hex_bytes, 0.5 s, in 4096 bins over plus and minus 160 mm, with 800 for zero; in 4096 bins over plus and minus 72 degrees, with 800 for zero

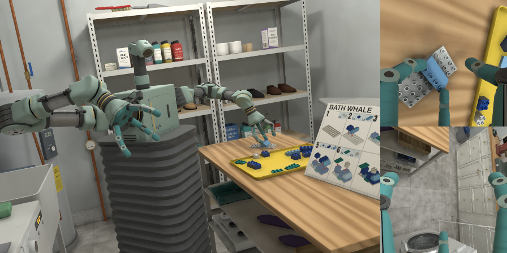R -156 195 964, 69 62 -37, -19 -34 -92, 142, tips 0 -82 147, 71 41 147, -71 41 147. L 347 450 1727, 37 90 -23, 76 -44 -48, 66, tips 0 46 147, 34 -18 147, -34 -18 148. Base. Camera 501, -3 19 98, 99 13 0

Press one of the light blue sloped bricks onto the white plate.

8008008008008008000008008008008008008008008008008018037FD7FA80180067580080080091A7918146DF798813800800800
